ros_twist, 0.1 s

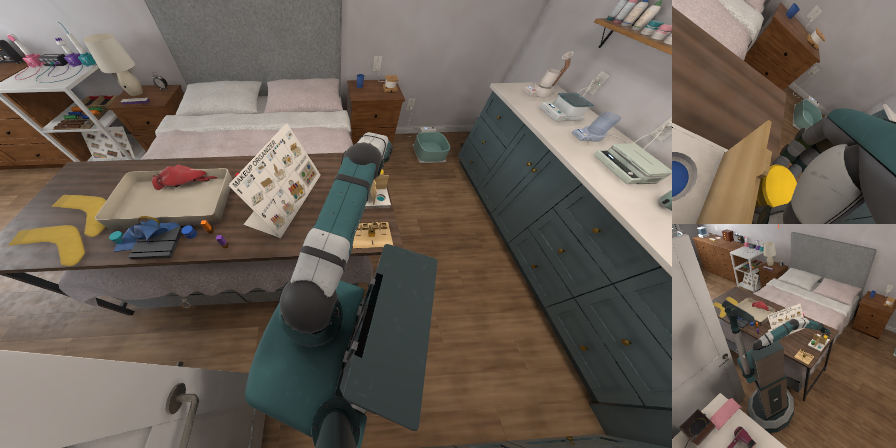R 57 -752 904, -7 0 -100, 7 -100 -1, 38, tips 15 18 124, 21 71 125, 3 71 125. Base. Head -70 55. Camera -35 105 1648, 20 -54 -82, -94 -34 0

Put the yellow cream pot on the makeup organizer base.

twist: {linear: {x: 0.000, y: 0.000, z: -0.053}, angular: {x: 0.00, y: 0.00, z: 0.00}}
gripper: {position: 0.023}
thumb: {thumb_x: 0.000, thumb_y: 0.000, thumb_z: 0.000}
index: {index_x: 0.000, index_y: 0.000, index_z: 0.000}
middle: {middle_x: 0.000, middle_y: 0.000, middle_z: 0.000}
cmd_vel: {linear: {x: 0.000, y: 0.000}, angular: {z: 0.00}}
head: {pan: 0.00, tilt: 0.00}
